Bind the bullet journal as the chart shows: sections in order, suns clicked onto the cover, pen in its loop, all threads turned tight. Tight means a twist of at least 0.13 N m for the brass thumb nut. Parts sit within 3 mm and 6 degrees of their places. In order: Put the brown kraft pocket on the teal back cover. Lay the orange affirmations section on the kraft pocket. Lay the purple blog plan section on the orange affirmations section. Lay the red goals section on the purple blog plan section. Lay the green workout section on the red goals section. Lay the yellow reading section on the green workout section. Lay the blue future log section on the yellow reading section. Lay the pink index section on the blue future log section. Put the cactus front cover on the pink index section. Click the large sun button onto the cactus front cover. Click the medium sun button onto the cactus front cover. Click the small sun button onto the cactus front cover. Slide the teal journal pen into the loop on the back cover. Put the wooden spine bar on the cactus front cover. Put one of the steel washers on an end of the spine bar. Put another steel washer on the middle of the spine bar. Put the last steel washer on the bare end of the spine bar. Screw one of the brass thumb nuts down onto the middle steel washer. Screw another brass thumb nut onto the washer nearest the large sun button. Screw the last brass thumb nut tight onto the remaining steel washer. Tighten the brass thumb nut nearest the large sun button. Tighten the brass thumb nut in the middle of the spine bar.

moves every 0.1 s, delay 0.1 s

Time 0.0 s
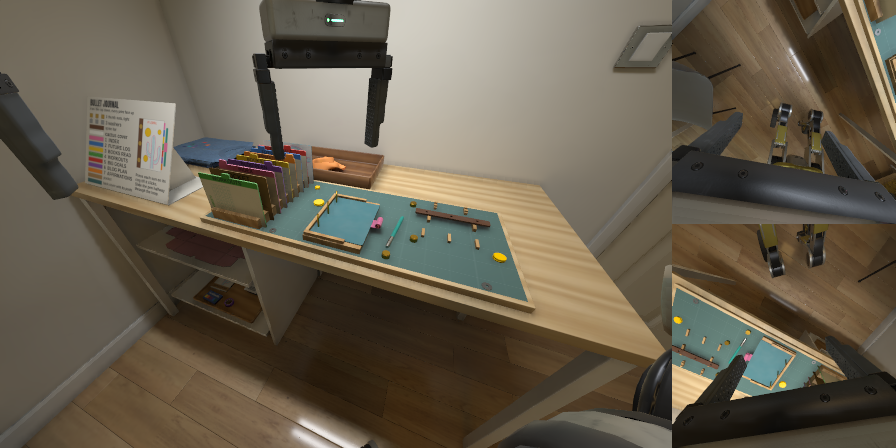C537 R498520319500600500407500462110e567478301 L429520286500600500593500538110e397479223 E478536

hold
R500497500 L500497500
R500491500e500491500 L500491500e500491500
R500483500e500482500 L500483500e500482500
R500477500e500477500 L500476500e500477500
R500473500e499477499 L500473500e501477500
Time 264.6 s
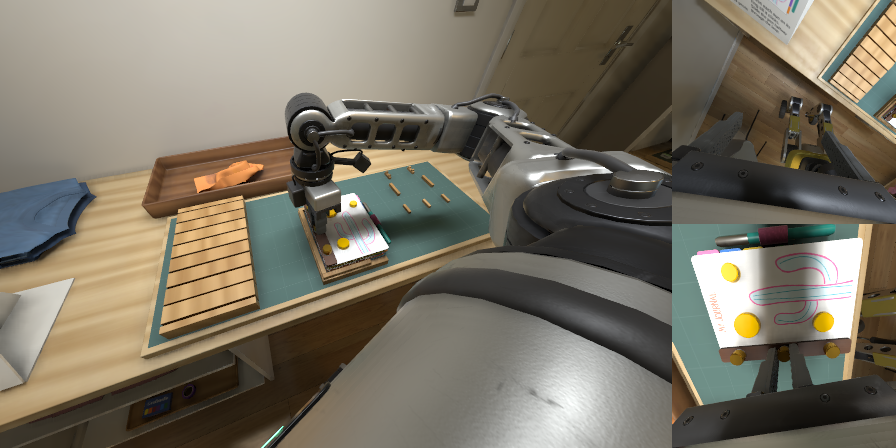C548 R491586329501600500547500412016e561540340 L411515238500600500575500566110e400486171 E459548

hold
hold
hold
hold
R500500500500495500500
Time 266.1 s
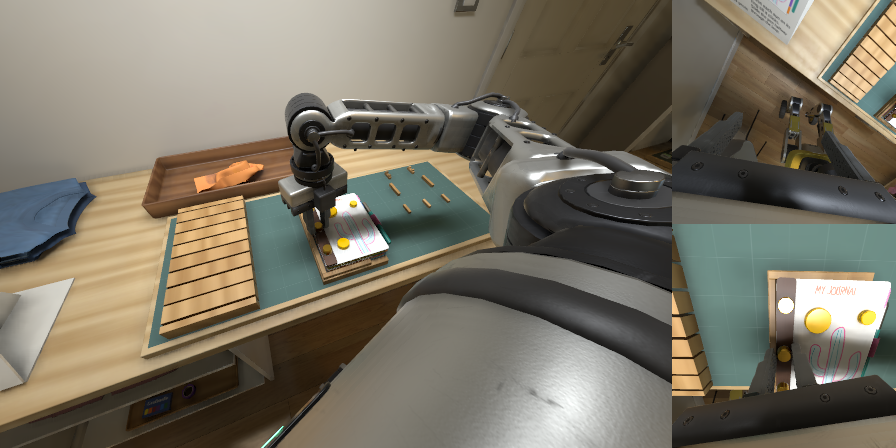C548 R491586328500600500576500565022e562539340 L411515238500600500575500566110e400486171 E459548

R500500500500440500500
R500500500500440500500
R500500500500440500500
R500500500500441500500
R500500500500441500500
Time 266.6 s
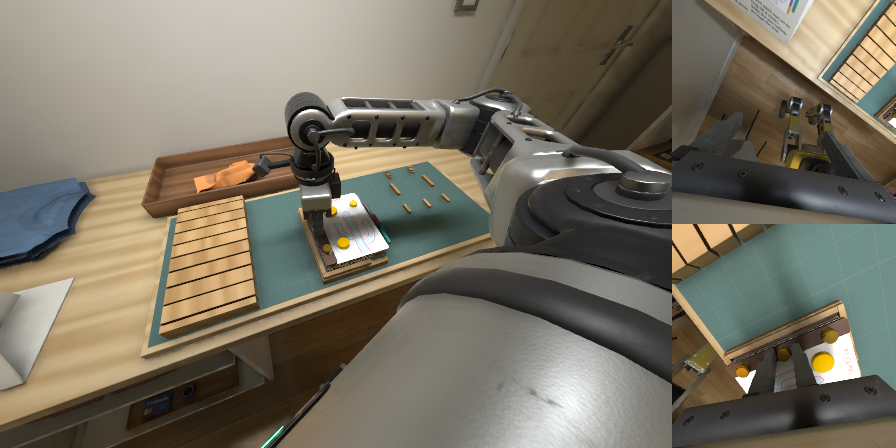C548 R491585329500600500486500599022e562538340 L411515238500600500575500566110e400485171 E459548

R500500500500440500500
R500500500500440500500
R500500500500440500500e500497500
R500500500499440500500
R500500500500440500500
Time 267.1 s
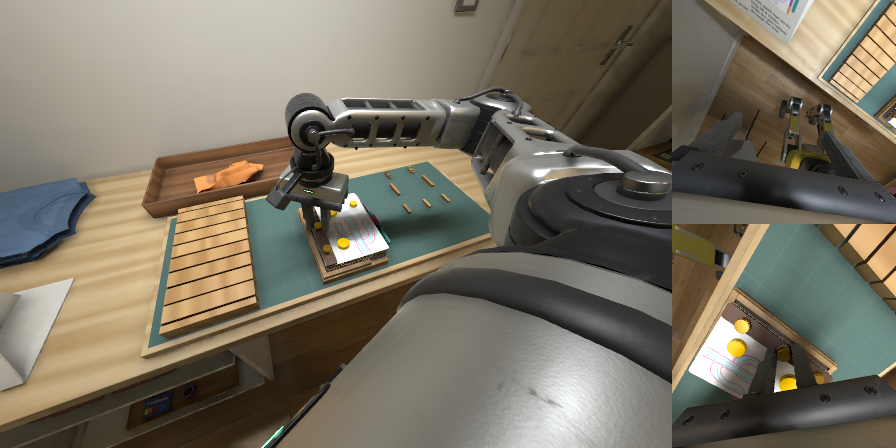C548 R491586328500600500405500531022e562537340 L411515238500600500575500566110e400486171 E459548

R500500500500440500500
R500500500500440500500
R500500500500440500500e501495501
R500500500500440500500
R500499500500440500500
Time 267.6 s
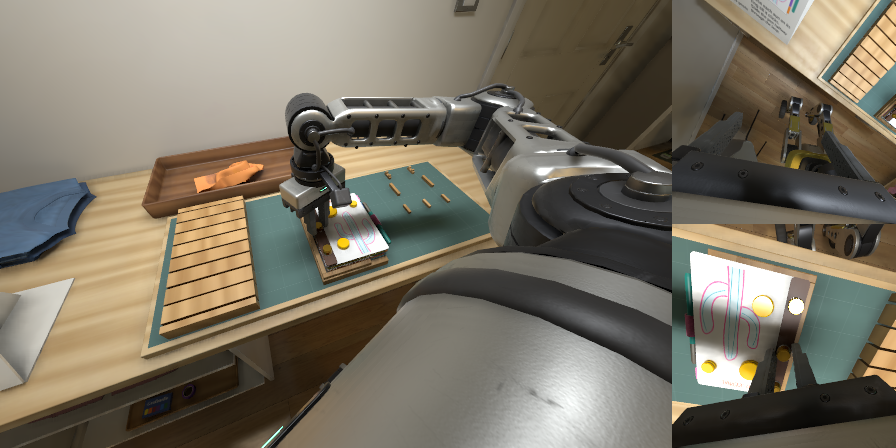C548 R491586329500600500438500421022e562536340 L411515238500600500575500566110e400485171 E459548

R500500500500444500500
R500500500500465500500
R500500500500487500500
hold
hold
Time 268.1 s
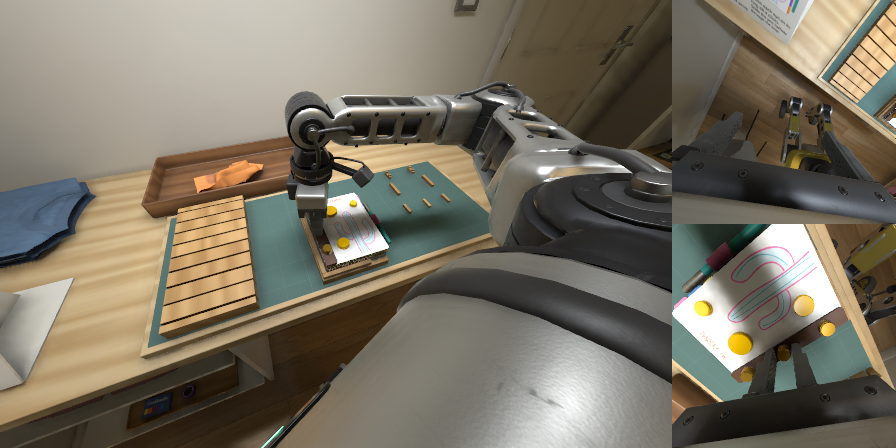C548 R491585328500600500499500400022e562535340 L411515238500600500575500566110e400485171 E459548

R500500500500501500477
hold
hold
hold
R500500500500504500500
R500500500500523500500
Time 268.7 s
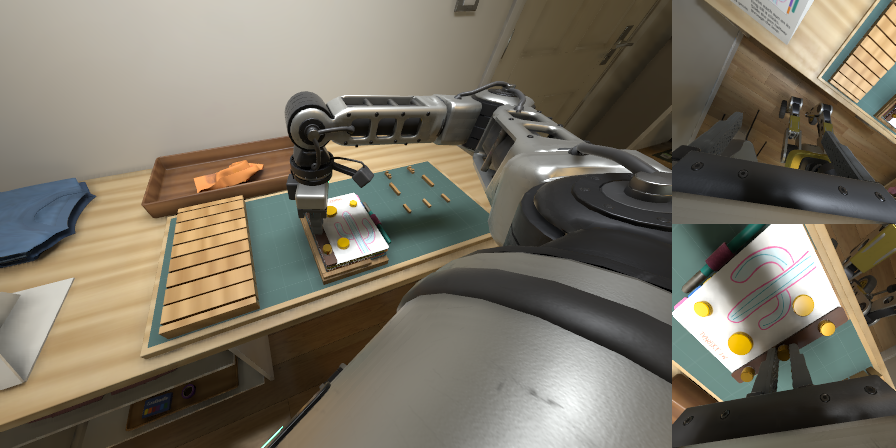C548 R491585328500600500498500400016e562536340 L411515238500600500575500566110e400485171 E459548

R500500500500544500500
R500500500500554500500
R500500500500556500500
R500500500500557500500
R500500500500557500500e500498500
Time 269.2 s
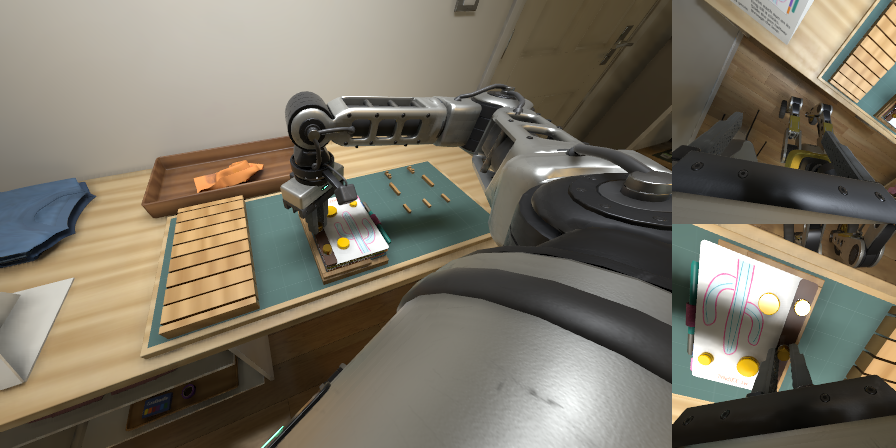C548 R491585329500600500431500428016e562536340 L411515238500600500575500566110e400485171 E459548

R500500500500556500500
R500500500500556500500
R500500500500557500500
R500500500500557500500
R500500500499557500500
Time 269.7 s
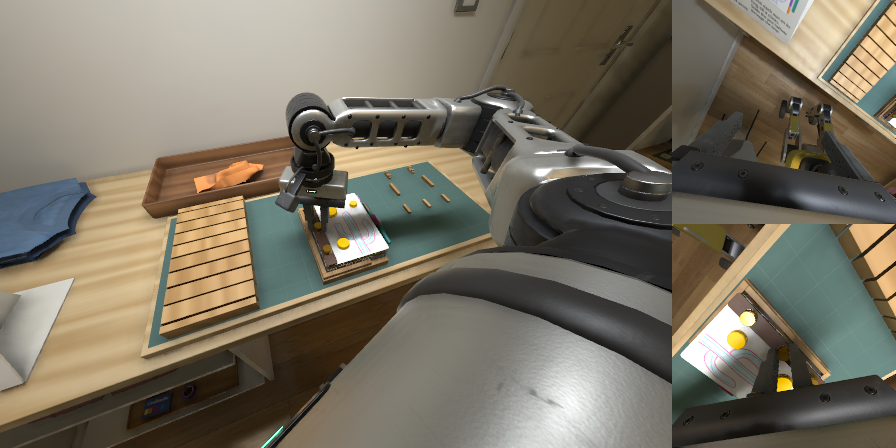C548 R491586329500600500403500525016e562537340 L411515238500600500575500566110e400486171 E459548

R500500500499556500500
R500500500500556500500
R499500500500557500500e498500500
R499500500500557500500
R499500500500557500500
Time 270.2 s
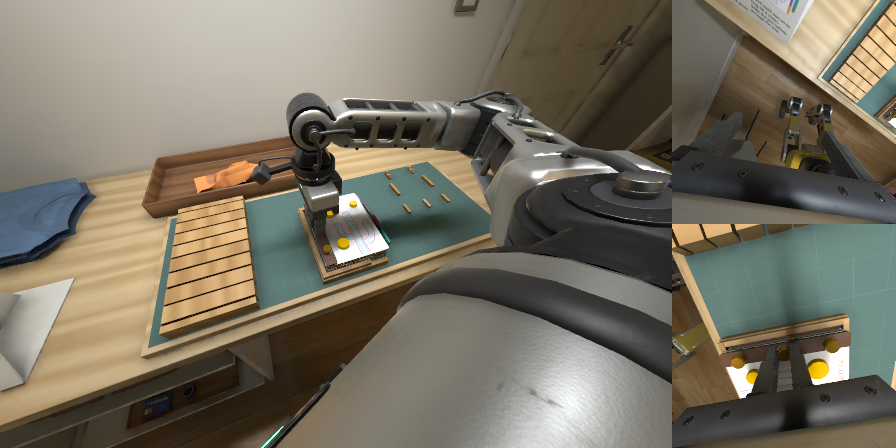C548 R491586329500600500463500593016e562538340 L411515238500600500575500566110e400486171 E459548

R499500500500557500500
R500500500500557500500
R501500500500557500500e500499500
R500500500500557500500
R500500500499557500500
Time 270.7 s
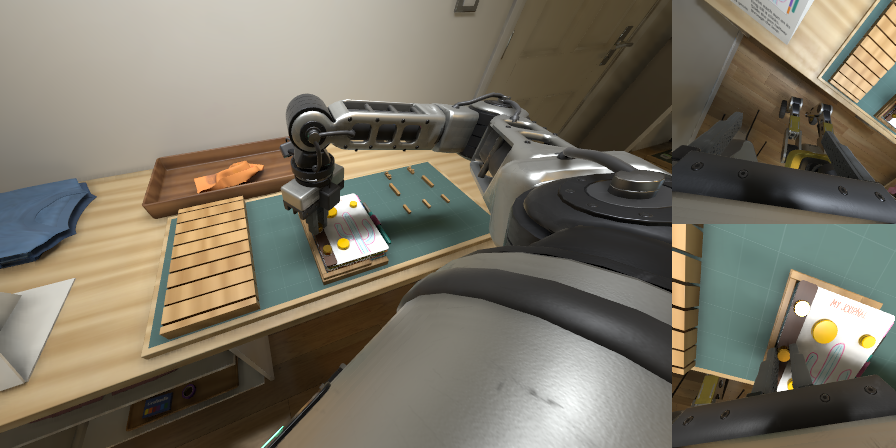C548 R491586329500600500562500578016e562539340 L411515238500600500575500566110e400486171 E459548

R500500499499554500500
R500500499500534500500
R499500500500513500500
hold
hold
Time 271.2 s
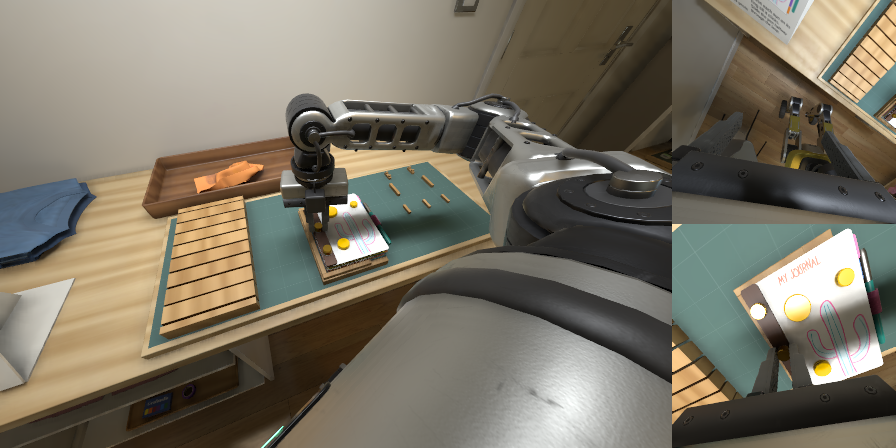C548 R491586329500600500600500508016e562540340 L411515238500600500575500566110e400486171 E459548

R499500500500511500500
R499500500500522500500
R499500500500527500500
R499500500500528500500
R499500500500528500500
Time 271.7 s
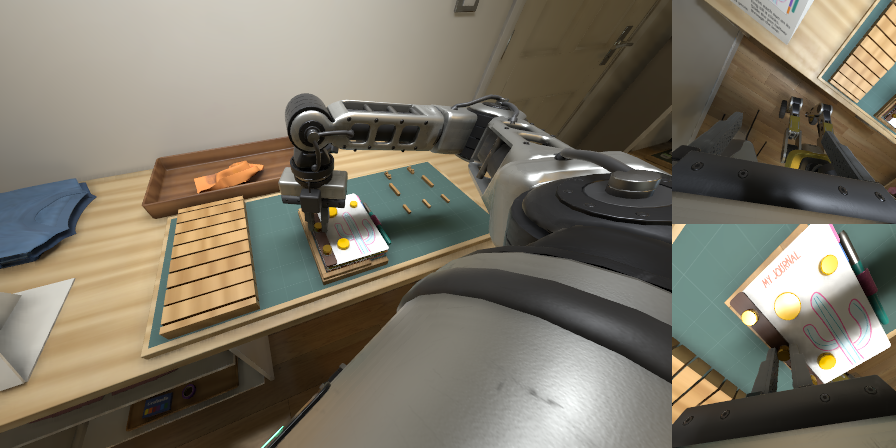C548 R491586329501600500599499483017e561540340 L411515238500600500575500566110e400486171 E459548

R499500500500527501500e501498500
R500500500500527501500
R500500501500527500500
R500500500500527500500
R500500500500527500500
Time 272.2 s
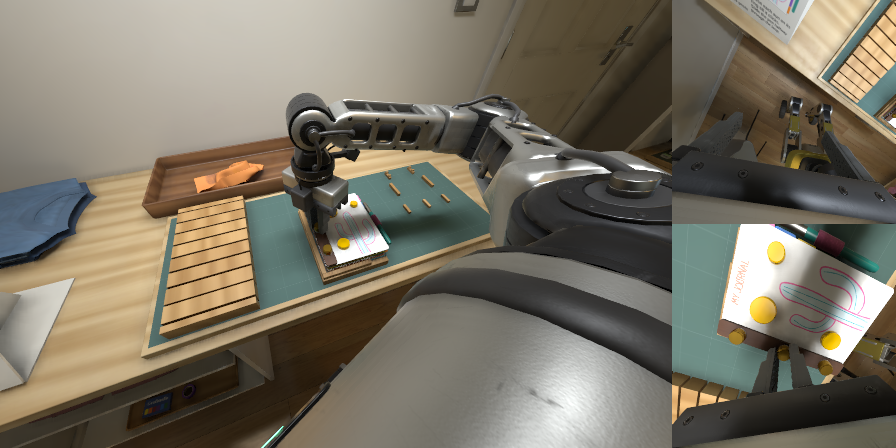C548 R491586328500600500582500442016e562540339 L411515238500600500575500566110e400486171 E459548

R500500500500527500500
R500500500500526500500
R500500500500517500500
hold
hold
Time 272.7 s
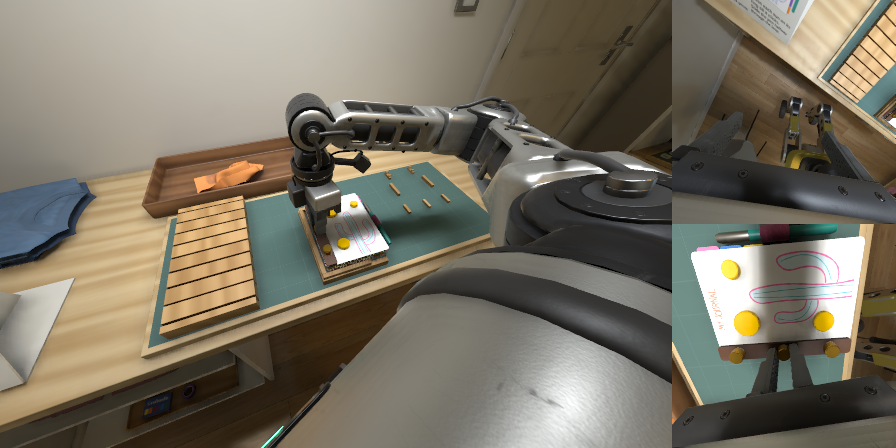C548 R491586328500600500546500411017e562541339 L411515238500600500575500566110e400486171 E459548

R500500500500500500513
hold
hold
hold
R500497500
R501483501500499500500
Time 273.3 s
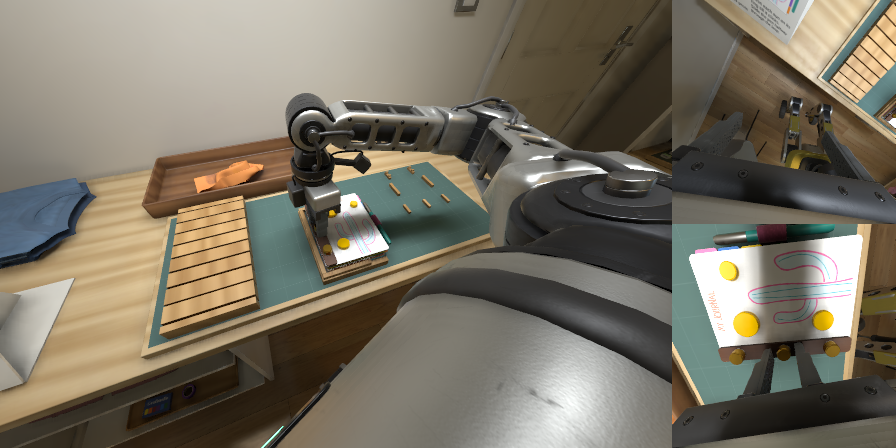C548 R491586328500600500545500411030e562541339 L411515238500600500575500566110e400486171 E459548

R504468503500496500507
R514466510500484500500
R524472518500472500506
R529477522500467500500
R529479523500466500507
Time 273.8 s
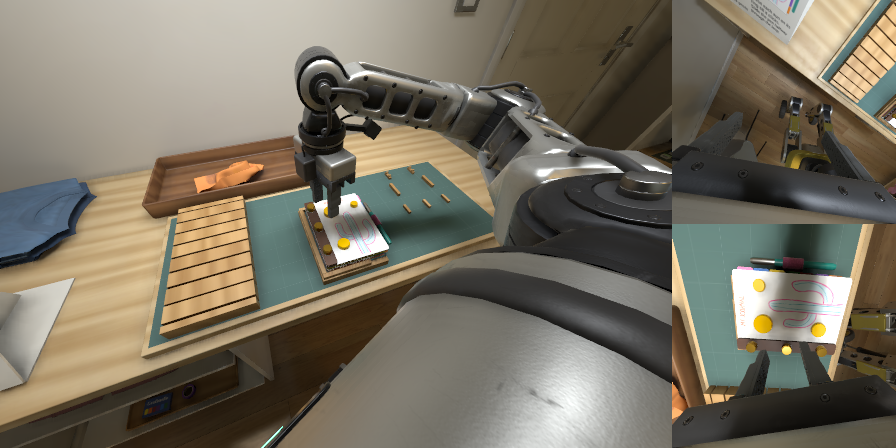C548 R497572333500600500564500423043e567535339 L411515238500600500575500566110e400486171 E459548

R529480523500465499500
R530481522500465499506
R530481522500465500500
R529481522500465500504
R525484520501470500500
